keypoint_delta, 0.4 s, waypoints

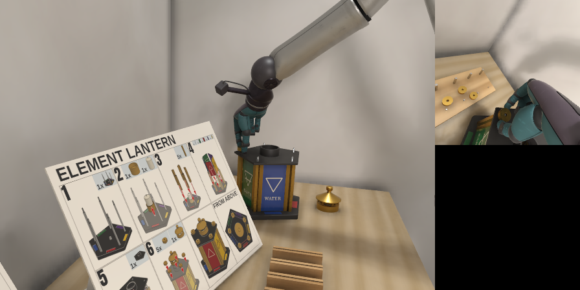R 75 290 1065, 0 100 0, -25 -1 97, 12, tips 15 28 124, 15 66 126, 7 44 74, -10 41 66, -22 39 59. Base. Camera 1255, 1 26 97, 100 -3 0

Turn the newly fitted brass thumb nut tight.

R500500500497500511503500489t505540480i508461480m500500496r500500496l501501496
